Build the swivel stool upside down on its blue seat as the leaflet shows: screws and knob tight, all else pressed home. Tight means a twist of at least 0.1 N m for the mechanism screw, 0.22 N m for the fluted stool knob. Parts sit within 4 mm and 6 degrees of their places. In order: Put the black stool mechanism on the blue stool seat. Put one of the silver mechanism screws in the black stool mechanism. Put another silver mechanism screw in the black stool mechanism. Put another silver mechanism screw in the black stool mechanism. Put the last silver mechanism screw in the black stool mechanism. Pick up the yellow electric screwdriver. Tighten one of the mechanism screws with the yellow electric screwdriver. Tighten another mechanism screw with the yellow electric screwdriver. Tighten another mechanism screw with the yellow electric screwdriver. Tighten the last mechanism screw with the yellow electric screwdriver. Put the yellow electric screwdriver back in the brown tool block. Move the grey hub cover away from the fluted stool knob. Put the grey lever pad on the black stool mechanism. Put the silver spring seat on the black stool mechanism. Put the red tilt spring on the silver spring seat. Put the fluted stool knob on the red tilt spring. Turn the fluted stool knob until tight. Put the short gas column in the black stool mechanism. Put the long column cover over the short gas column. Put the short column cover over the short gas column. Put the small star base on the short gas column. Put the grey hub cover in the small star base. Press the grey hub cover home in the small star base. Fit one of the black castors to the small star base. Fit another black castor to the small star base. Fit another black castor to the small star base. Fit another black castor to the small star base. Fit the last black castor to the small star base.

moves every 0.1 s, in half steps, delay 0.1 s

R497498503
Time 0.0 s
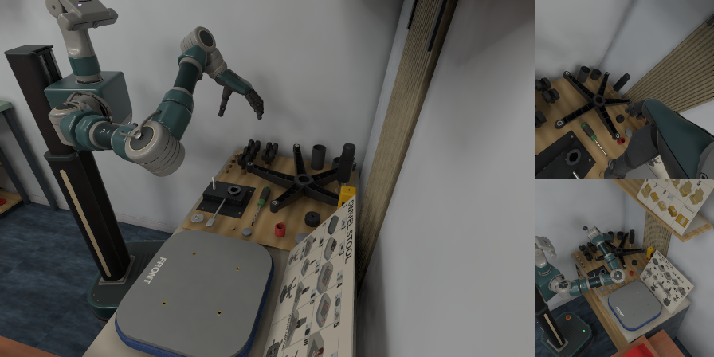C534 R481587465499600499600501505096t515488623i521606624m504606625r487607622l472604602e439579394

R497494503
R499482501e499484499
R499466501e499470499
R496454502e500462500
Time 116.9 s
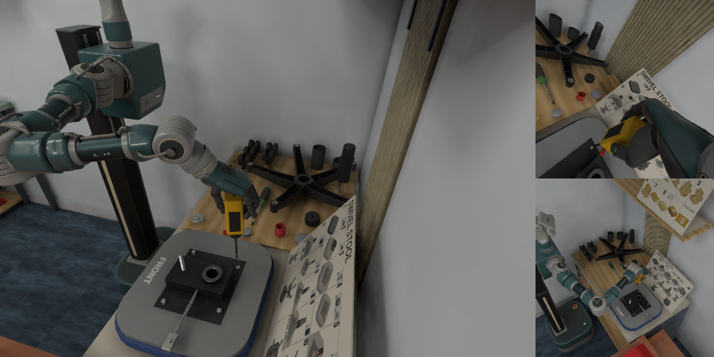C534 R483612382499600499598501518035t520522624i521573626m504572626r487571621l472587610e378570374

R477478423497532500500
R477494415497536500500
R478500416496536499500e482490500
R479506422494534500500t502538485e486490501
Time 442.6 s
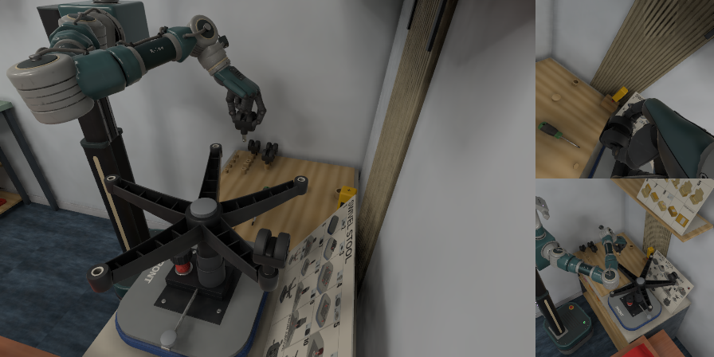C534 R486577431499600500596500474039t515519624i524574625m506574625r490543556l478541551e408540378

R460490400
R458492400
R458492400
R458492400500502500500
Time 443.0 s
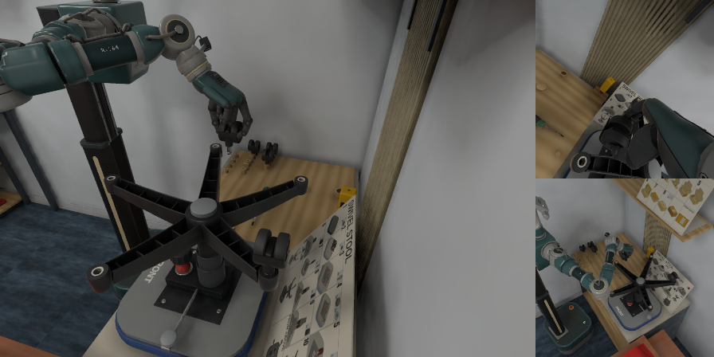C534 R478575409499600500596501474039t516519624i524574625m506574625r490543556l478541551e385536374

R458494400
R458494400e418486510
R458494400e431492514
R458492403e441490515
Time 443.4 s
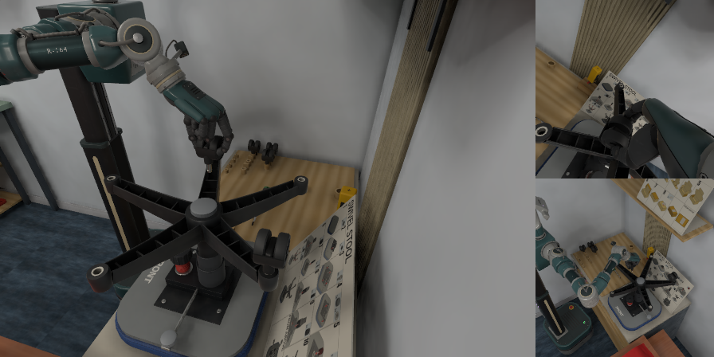C534 R469574387499600500596501473039t516519624i524574625m506574625r490543556l478541551e366531375

R456494402e450490514
R458492400e460496512
R458494400
R456492402
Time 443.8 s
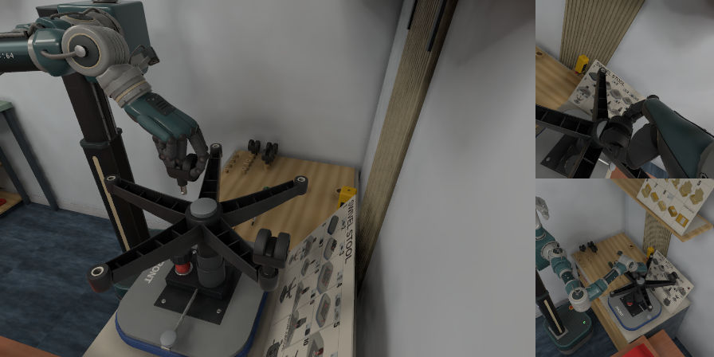C534 R460573365499600500596501473039t516519624i524574625m506574625r490543556l478541551e356530378

R455490403
R454486405
R448480408
R444474413
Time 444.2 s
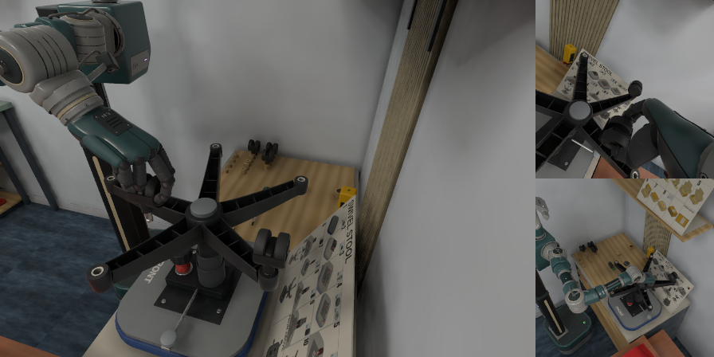C534 R451571344499600500596501473039t516519624i524574625m506574625r490543556l478541551e351529380

R442470418e501510499
R449484433
R463512454
R479534473
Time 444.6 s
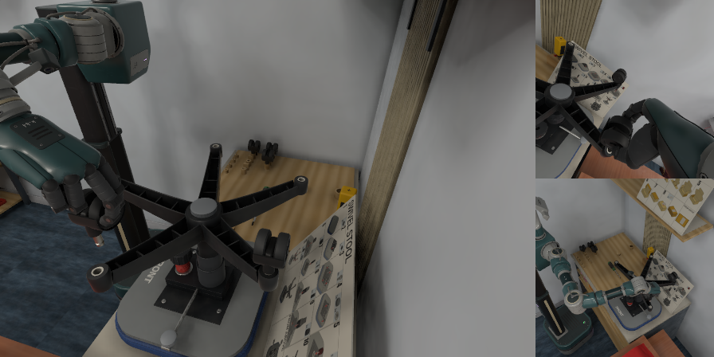C534 R439568327499600500596501473039t516519624i524574625m506574625r490543556l478541551e350531380

R491538489
R497528500
R499512504
hold
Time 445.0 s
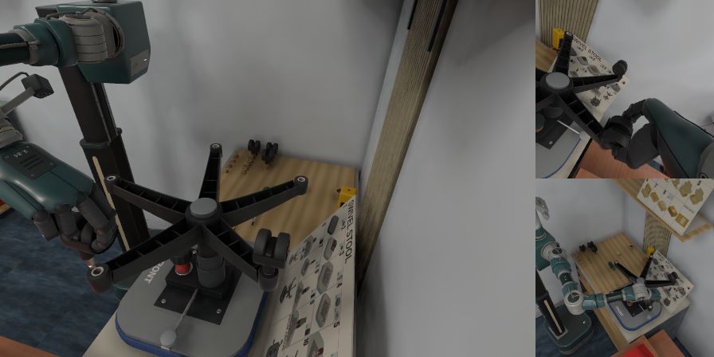C534 R437575325499600500596501473039t516519624i524574625m506574625r490543556l478541551e350531380

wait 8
R502498504
hold
R500498506
hold
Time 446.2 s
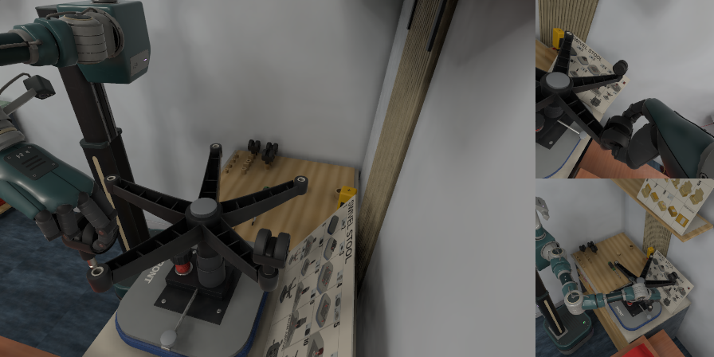C534 R438575325499600500596501473039t516519624i524574625m506574625r490543556l478541551e350531380

hold
hold
R500500503
R501504501499500501500
R501508501
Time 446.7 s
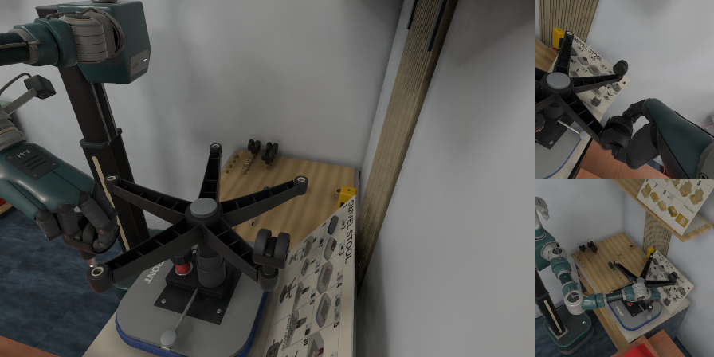C534 R437575325499600500596501473039t516519624i524574625m506574625r490543556l478541551e350531380

R501508501
R501506501
R500504503
R500504503
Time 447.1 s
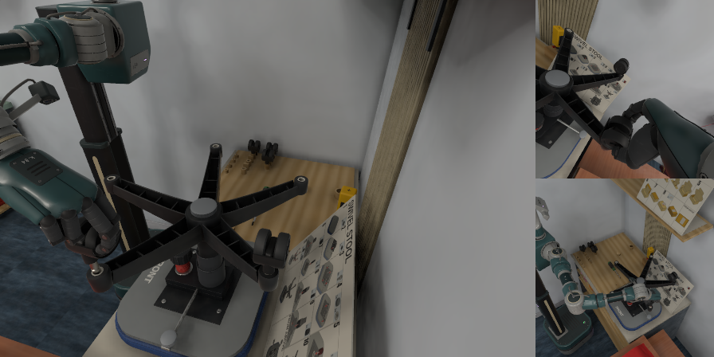C534 R438577325498600499596502473039t516519624i524574625m506574625r490543556l478541551e350531380

R497504503
R497504503
R500504503
R500506503
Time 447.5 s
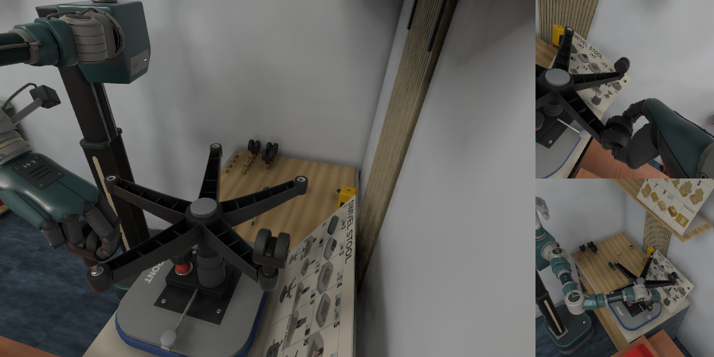C534 R438578325498600499596502473039t516519624i524574625m506574625r490543556l478541551e350531380

R500510503
R499510504
R499508504
R499508501
